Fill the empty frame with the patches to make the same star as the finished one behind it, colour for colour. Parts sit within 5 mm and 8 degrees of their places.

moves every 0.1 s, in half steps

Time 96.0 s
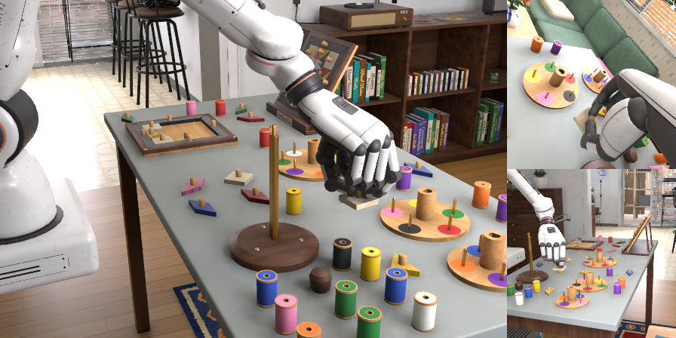C522 R538604474506600497587494450000t524551654i526579657m509564589r486560580l469559573e418486477

R443502598501502503500r499502499
R445502598
R445500598503502503500
R442500600
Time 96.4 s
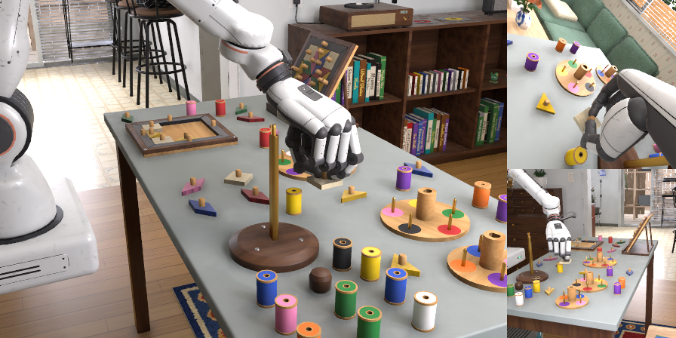C522 R527604495505600497586494449000t524551654i526579657m509564589r486561579l469559572e411484481

R442502600503502503500
R445502598501502503500
R445500598501502503500
R445500598501502503500
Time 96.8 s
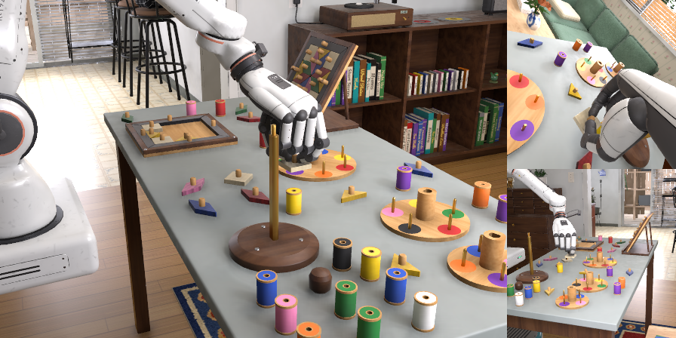C522 R514604516505600497585494447000t524551654i526579657m509564589r486561579l469559572e408483485

R445500598503502503500
R444500600503502503500
R442500600
R442502600501502503500
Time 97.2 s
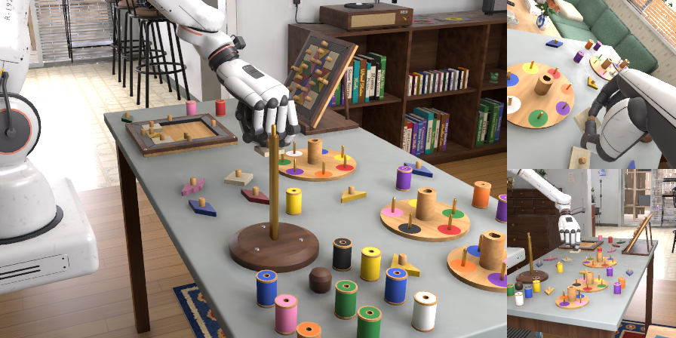C522 R502604537505600497584494445000t524551654i526579657m509564589r486561579l469559572e407484491

R445502598501502503500
R445500598501502503500
R445500598503502503500
R445500597504502502500
